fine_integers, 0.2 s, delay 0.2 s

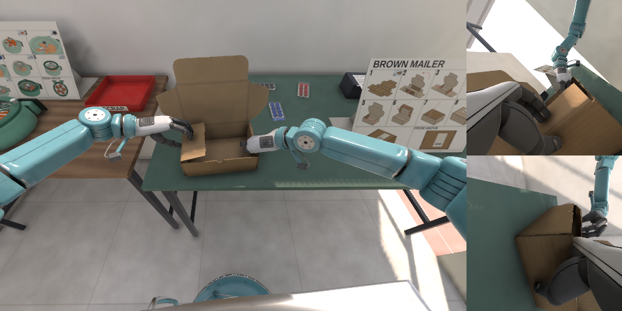R 567 -111 24, 62 8 -78, -6 100 6, 4, tips 14 39 122, 21 58 123, 5 58 124. L 561 116 88, 12 -55 -83, -13 82 -56, 35, tips 15 -22 125, 21 -71 125, 4 -72 126. Base. Camera 164 -6 512, 60 -6 -80, -9 -100 0
56685,-11104,2445,-479,24625,944,366,1424,3944,12236,2132,5796,12261,451,5824,12396,56068,11617,8816,-2391,29245,-8949,3483,1526,-2171,12464,2122,-7098,12520,408,-7210,12557,0,0,0

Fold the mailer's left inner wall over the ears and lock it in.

56581,-11299,925,-631,24461,921,0,1857,6362,11057,2075,4798,11842,472,5023,12029,57083,10475,6815,-1138,28706,-5236,2510,1521,-2195,12463,2119,-7310,12603,407,-7159,12565,15,1,0
